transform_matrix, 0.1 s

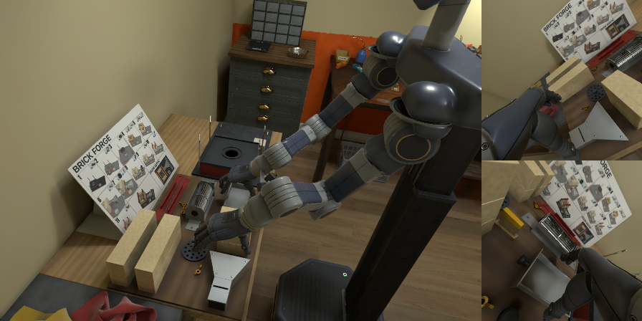R 478 49 71, 0 -21 -98, 100 0 0, 96, tips 15 -10 124, 24 103 125, 6 104 126, -10 40 66, -21 39 59. L 451 381 193, 0 0 -100, -100 0 0, 96, tips 15 12 123, 21 -106 124, 4 -106 125, -13 -107 122, -28 -104 102. Base. Camera 355 881 832, 12 -80 -59, -98 -21 8
right matrix: -0.005 1.000 0.002 0.478 0.978 0.005 -0.208 0.049 -0.208 0.001 -0.978 0.071; gripper: 0.096; thumb: 0.015 -0.010 0.124; index: 0.024 0.103 0.125; middle: 0.006 0.104 0.126; ring: -0.010 0.040 0.066; little: -0.021 0.039 0.059
left matrix: 0.000 -1.000 -0.002 0.451 -1.000 0.000 0.001 0.381 -0.001 0.002 -1.000 0.193; gripper: 0.096; thumb: 0.015 0.012 0.123; index: 0.021 -0.106 0.124; middle: 0.004 -0.106 0.125; ring: -0.013 -0.107 0.122; little: -0.028 -0.104 0.102
base: 0.000 0.000 0.000

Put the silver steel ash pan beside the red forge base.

right matrix: -0.005 1.000 0.001 0.479 0.978 0.005 -0.208 0.048 -0.208 0.000 -0.978 0.067; index: 0.024 0.104 0.125; ring: -0.010 0.040 0.065
